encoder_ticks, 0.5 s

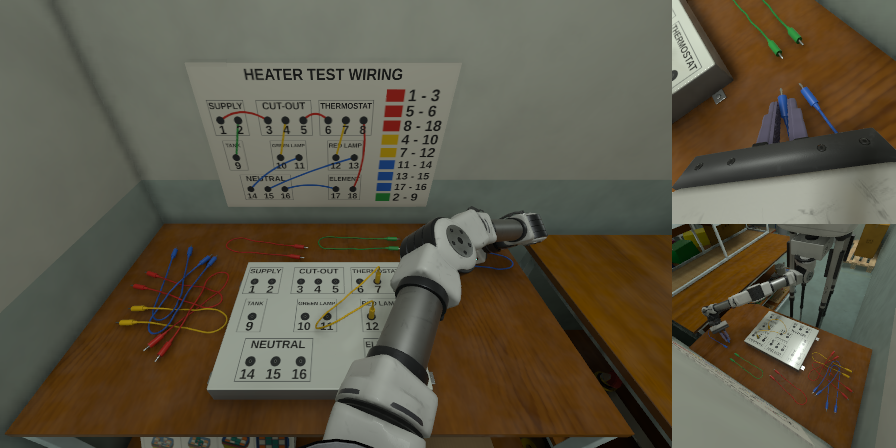R joints 21 95 124 48 99 100 -131, 822 -299 38, 31 67 -68, 91 -42 0, 12. Torso joints 668. Base. Head 0 39. Camera 256 0 610, 77 0 -63, 0 -100 0
2289,3129,3454,2591,3173,3191,562,12,668,0,0,2048,2049,2494

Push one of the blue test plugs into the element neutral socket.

2152,3288,3300,2711,3048,3205,624,0,668,0,0,2048,2049,2494
